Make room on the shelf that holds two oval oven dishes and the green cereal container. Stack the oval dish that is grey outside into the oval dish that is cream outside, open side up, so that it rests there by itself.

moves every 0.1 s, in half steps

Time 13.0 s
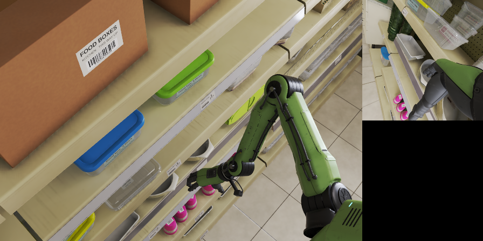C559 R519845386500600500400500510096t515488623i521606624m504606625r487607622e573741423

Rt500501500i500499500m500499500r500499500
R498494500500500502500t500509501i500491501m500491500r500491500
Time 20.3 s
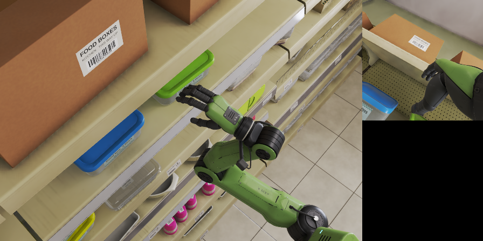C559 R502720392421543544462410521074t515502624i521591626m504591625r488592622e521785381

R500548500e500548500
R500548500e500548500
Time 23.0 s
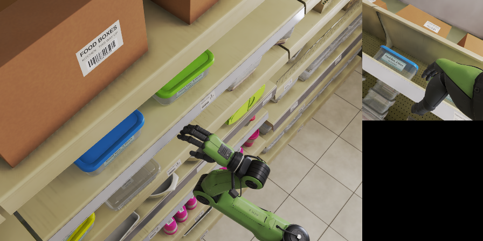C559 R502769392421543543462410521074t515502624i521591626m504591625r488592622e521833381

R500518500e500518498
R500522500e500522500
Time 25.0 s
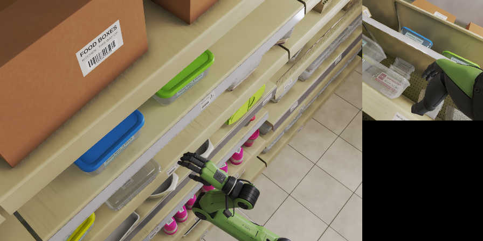C559 R502815392421543544462410521074t515502624i521591626m504591625r488592622e521879381

R500550500e500548502
R502546500e500546500
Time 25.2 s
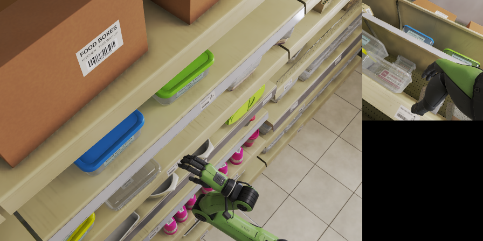C559 R502820392421543544462410521074t515502624i521591626m504591625r488592622e521884381

R502546500e500546500
R500548500e500546500
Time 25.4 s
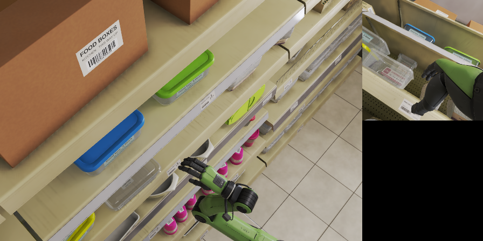C559 R502825392421543544462410521074t515502624i521591626m504591625r488592622e521889381

R500550500e500548500
R500548500e500548500
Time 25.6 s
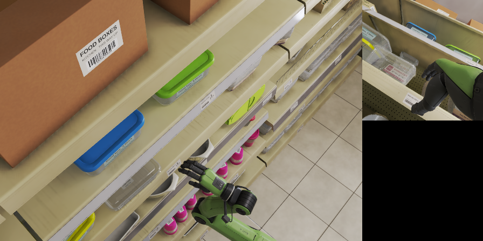C559 R502830392421543544462410521074t515502624i521591626m504591625r488592622e521894381

R500548500e500546500
R500546500e500546500
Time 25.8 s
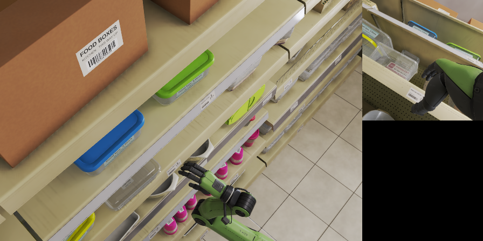C559 R502835392421543544462410521074t515502624i521591626m504591625r488592622e521899381

R500550500e500548500
R500548500e500546500
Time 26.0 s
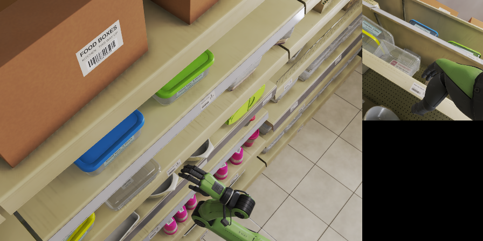C559 R502840392421543544462410521074t515502624i521591626m504591625r488592622e521904381

R500548500e500548500
R500546500e500546500
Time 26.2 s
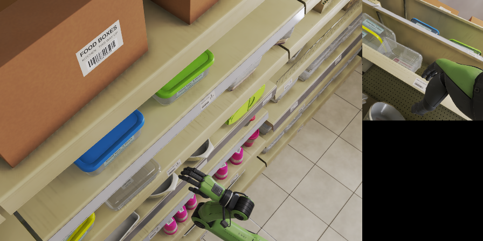C559 R502845392421543544462410521074t515502624i521591626m504591625r488592622e521909381

R500548500e500546500
R500548500e500546500
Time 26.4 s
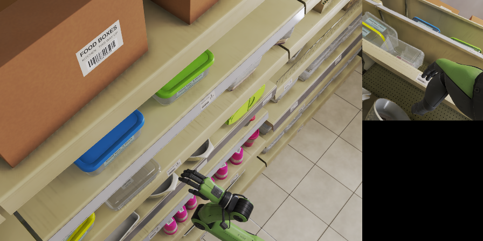C559 R502850392421543544462410521074t515502624i521591626m504591625r488592622e521914381

R500548500e500546500
R500548500e500546500
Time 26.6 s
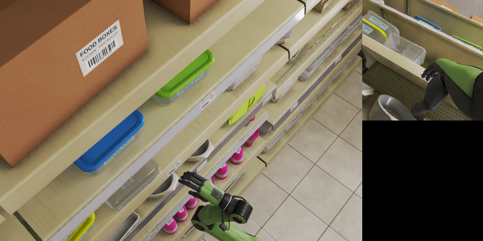C559 R502855392421543544462410521074t515502624i521591626m504591625r488592622e521919381

R500546500e500546500
R500544500e500544500
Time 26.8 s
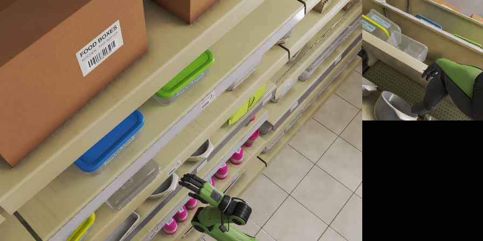C559 R502859392421543544462410521074t515502624i521591626m504591625r488592622e521924381

R500540500e500540498
R500534500e500534498
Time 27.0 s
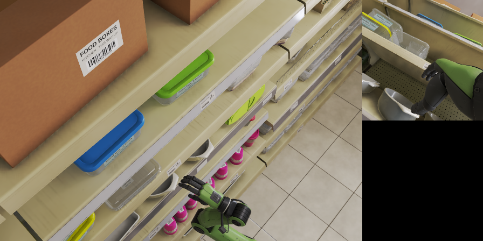C559 R502864392421543543462410521074t515502624i521591626m504591625r488592622e521928381

R500528500e500528498
R500520500e500520500
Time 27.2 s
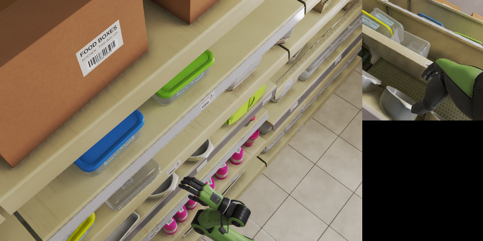C559 R502867392421543543462410521074t515502624i521591626m504591625r488592622e521931381

R500514500
hold
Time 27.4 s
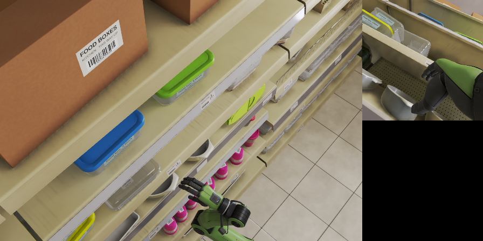C559 R502868392421543543462410521074t515502624i521591626m504591625r488592622e521933381

hold
hold
hold
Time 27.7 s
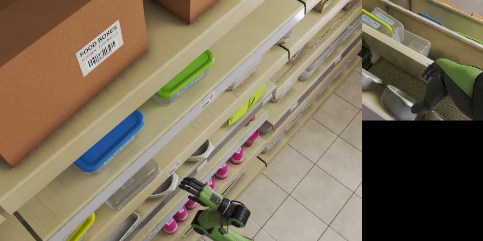C559 R502868392421543543462410521074t515502624i521591626m504591625r488592622e521933381

R500510500e500510498
R500526500e500526498
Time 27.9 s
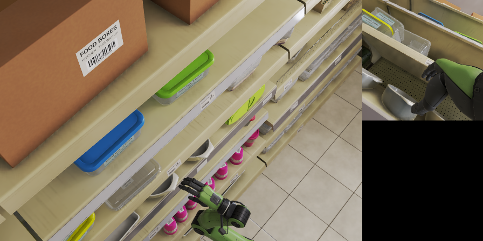C559 R502869392421543543462410521074t515502624i521591626m504591625r488592622e521934381

R500542500e500542500
R500548500e500548500
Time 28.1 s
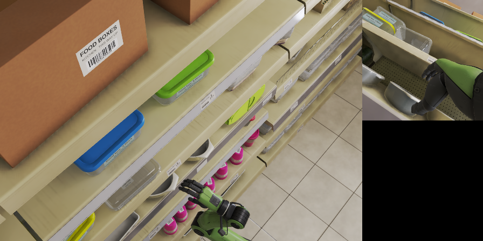C559 R502874392421543543462410521074t515502624i521591626m504591625r488592622e521938381

R500550500e500548500
R500542500e500540500
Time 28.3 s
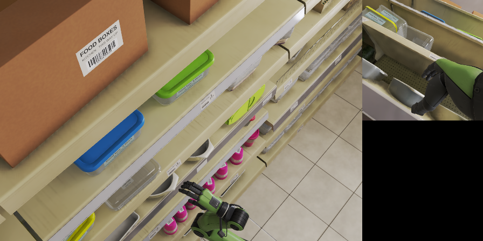C559 R502879392421543543462410521074t515502624i521591626m504591625r488592622e521943381

R500524500
hold
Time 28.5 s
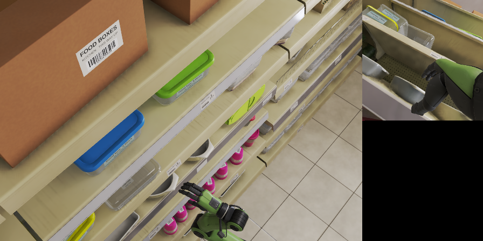C559 R502881392421543543462410521074t515502624i521591626m504591625r488592622e521946381

hold
hold
hold
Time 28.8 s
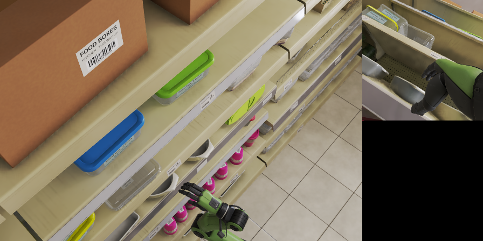C559 R502881392421543543462410521074t515502624i521591626m504591625r488592622e521946381

R500500500t500502500m500499500r500499500
R492498505498500496500t500511500i500492500m500491500r500491500
R481498513495498490500t500514500i500489500m500488500r500488500
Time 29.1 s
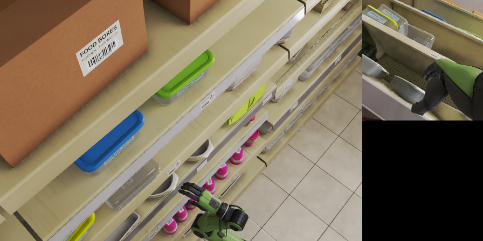C559 R501881393421544543461410521069t515505624i521589626m504589625r488590622e521946381

R466496524489498481500t500513500i500490500m500488500r500488500
R454498531488496477500t500504500i500490500m500495500r500495500
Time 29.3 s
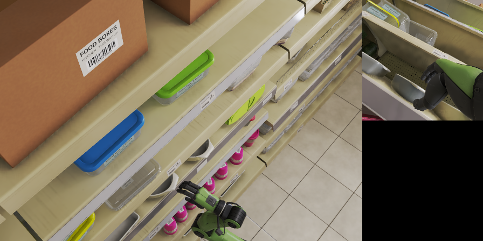C559 R498881395424551541456414524051t515515624i521581626m504580625r488581622e521944381

R445502534491498483500t500502500i500495500m500495500r500495500
R446506530t500502500i500496500r500496500
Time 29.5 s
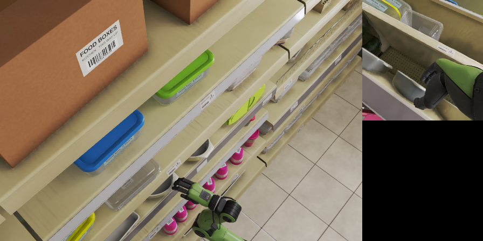C559 R493881398428558538449418527046t515516624i521576626m504578625r488579622e522942381

R454510527500502500500t500499500m500499500
R464512519502502502500t500509499i500493499m500498499
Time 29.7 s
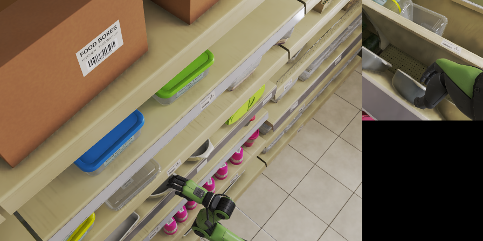C559 R488882401428558539449419528044t515517624i521575626m504576625r488576622e522944381

R477512512t500502500i500499500m500499500
R485508507t500508499i500496499m500497499
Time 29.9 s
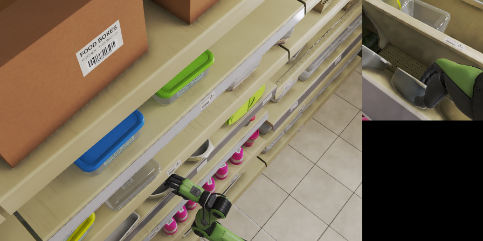C559 R485883403428558540450418528037t515521624i521572625m504575625r488576622e521946382

R494504502500500500500t500498500i500503500m500500501
hold
